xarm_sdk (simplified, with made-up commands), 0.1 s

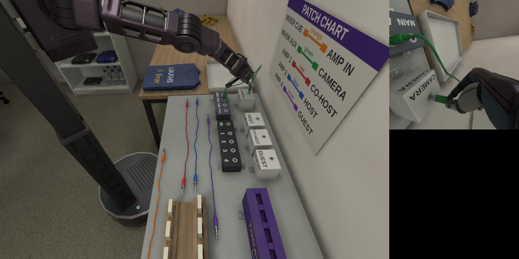R 645 -372 129, 50 -36 -79, 59 81 1, 0, tips 11 29 105, 14 42 105, 6 37 57, -8 33 52, -17 33 47. Base. Camera -51 -793 630, 43 54 -72, 75 -66 -4
arm.set_servo_cartesian([644.6, -372.0, 128.9, 179.2, 38.1, 143.2])
arm.set_gripper_position(0)
arm.move_thumb(10.5, 29.5, 105.1)
arm.move_index(14.2, 41.5, 105.0)
arm.move_middle(5.6, 36.6, 57.3)
arm.move_ring(-8.0, 33.4, 51.8)
arm.move_little(-17.3, 32.8, 46.8)
base.move(0.0, 0.0, 0.0)

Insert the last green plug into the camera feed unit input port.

arm.set_servo_cartesian([643.7, -376.7, 108.2, 180.1, 38.0, 143.8])
arm.move_thumb(13.3, 42.0, 101.3)
arm.move_index(15.9, 32.5, 101.4)
arm.move_middle(5.6, 36.5, 57.7)
arm.move_ring(-8.1, 34.4, 51.5)
arm.move_little(-16.9, 32.7, 46.6)
base.move(0.2, -0.1, 0.0)
